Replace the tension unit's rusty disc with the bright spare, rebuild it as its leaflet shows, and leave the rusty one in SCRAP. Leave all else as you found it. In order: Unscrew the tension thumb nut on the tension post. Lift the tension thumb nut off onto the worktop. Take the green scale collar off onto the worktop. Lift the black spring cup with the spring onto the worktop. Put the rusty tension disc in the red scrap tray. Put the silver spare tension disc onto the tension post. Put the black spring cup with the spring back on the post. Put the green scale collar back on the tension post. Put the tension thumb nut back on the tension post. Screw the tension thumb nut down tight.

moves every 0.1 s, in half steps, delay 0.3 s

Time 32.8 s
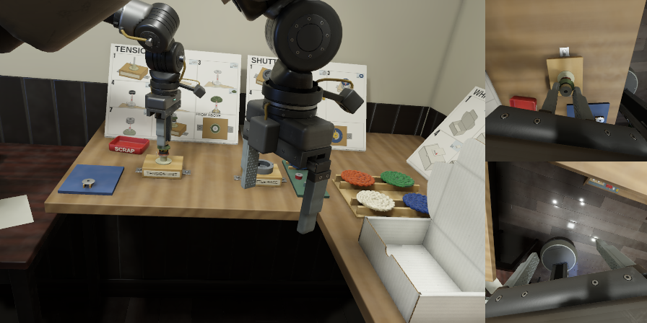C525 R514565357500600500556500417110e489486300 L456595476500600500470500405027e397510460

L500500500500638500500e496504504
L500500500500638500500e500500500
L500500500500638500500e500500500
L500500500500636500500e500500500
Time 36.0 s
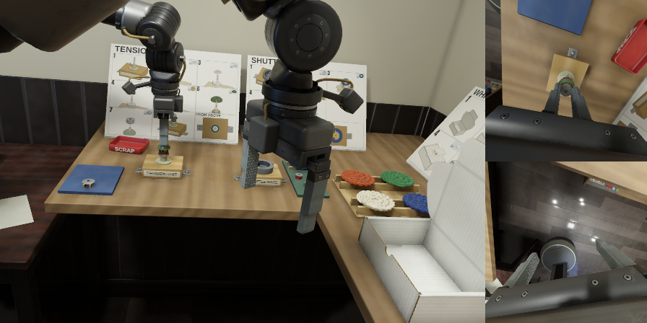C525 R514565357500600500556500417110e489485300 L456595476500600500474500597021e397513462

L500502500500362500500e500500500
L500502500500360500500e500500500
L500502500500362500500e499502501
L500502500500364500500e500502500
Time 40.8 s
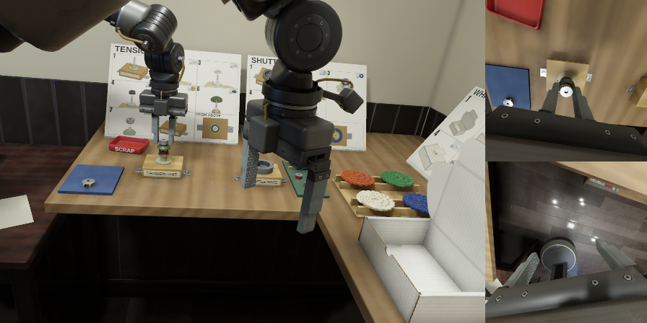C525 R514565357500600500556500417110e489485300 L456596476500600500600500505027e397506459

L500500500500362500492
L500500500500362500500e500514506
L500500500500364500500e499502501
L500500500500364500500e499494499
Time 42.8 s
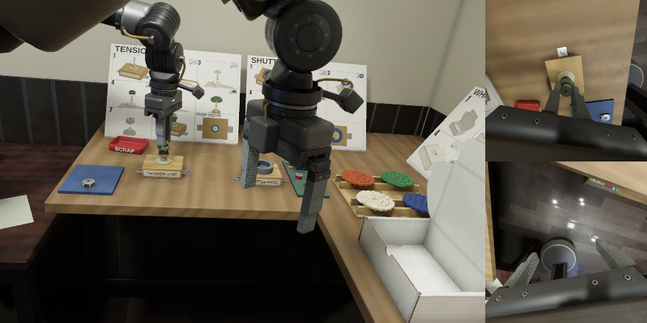C525 R514565357500600500556500417110e489486300 L456596476500600500471500404021e397513462

L500500500500556500500
L500500500500620500500
L500498500500636500500
L500498500500638500500e500488494
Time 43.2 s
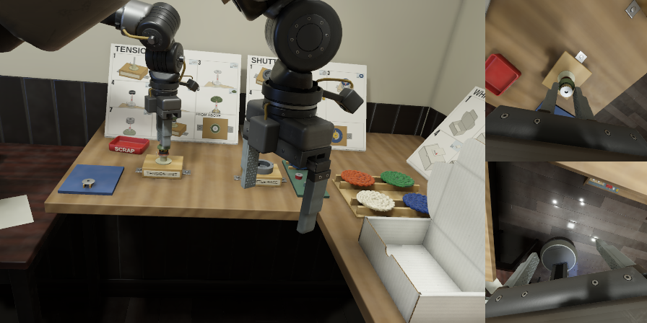C525 R514565357500600500556500417110e489485300 L456596476500600500550500413027e397513462

L500500500500638500500
L500500500500638500500e500500500
L500500500500638500500e500502500
L500498500500636500500e498508504
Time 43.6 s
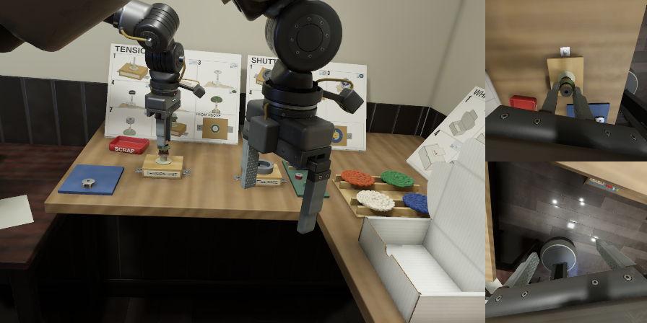C525 R514565357500600500556500417110e489485300 L456595476500600500470500405027e397510460

L499500499500638500500
L499500499500636500500e500498500
L500500500500638500500e500500500
L500500500500638500500e500506503
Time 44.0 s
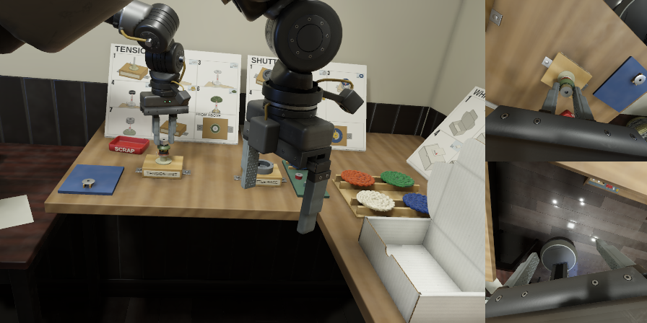C525 R514565357500600500556500417110e489486300 L456596476500600500407500464027e397510460

L500500500500636500500
L500500500500636500500e500500500
L500498500500638500500e500500500
L500500500500636500500e498506504
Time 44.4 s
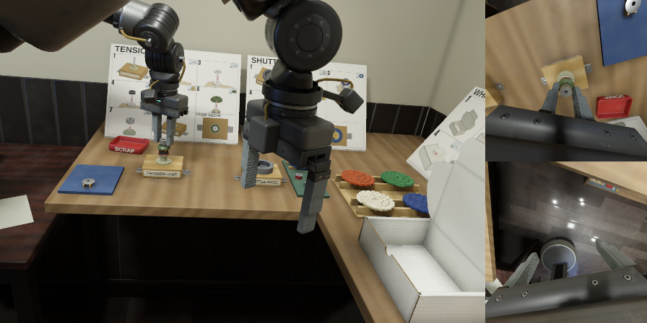C525 R514565357500600500556500417110e489485300 L456596476500600500414500551027e397510461

L500500500500636500500e500500500
L500500500500638500500e500498500
L500500500500638500500e500500500
L499500499500638500500e501502501
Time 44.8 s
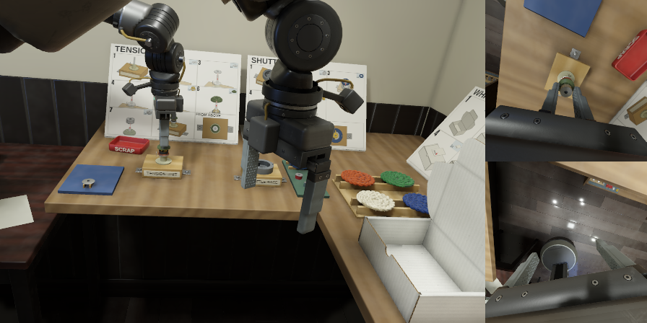C525 R514565357500600500556500417110e489485300 L456596476500600500485500599027e397510460

L499500499500636500500
L500500500500636500500
L500498500500630500500
L500500500499588501500
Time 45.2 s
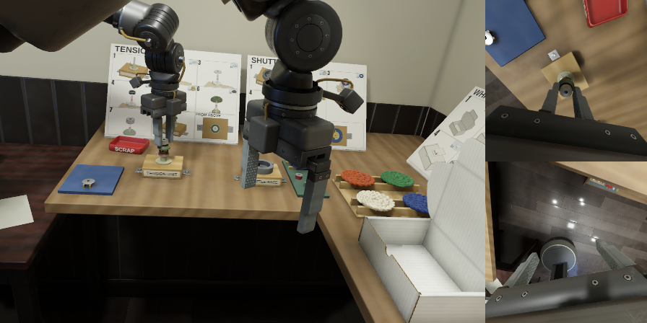C525 R514565357500600500556500417110e489486300 L456596476500600500560500580027e397510461

L500498500500540500500
L500500500500508500500
hold
hold
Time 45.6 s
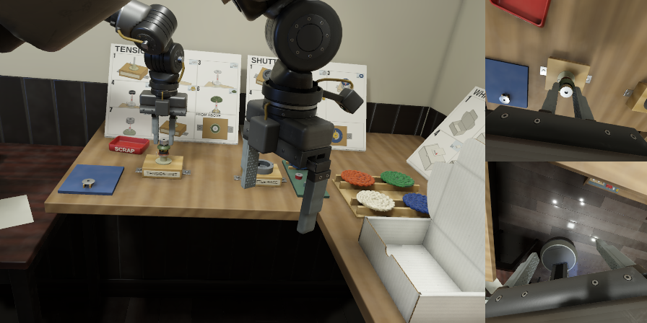C525 R514565357500600500556500417110e489485300 L456596476500600500600500501027e397506459

L499500499500450500488
L500500500500400500500
L500500500500368500500
L499500501500362500500
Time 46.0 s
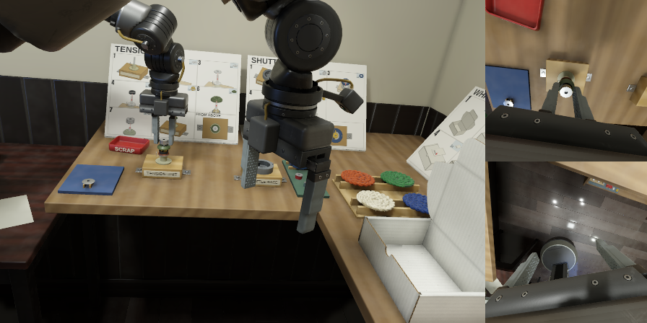C525 R514565357500600500556500417110e489485300 L456596476500600500600500497027e397506458

L499500501500362500500
L499500501500362500493
L499500501500362500504e500514506
L499500501500362500500e499504501
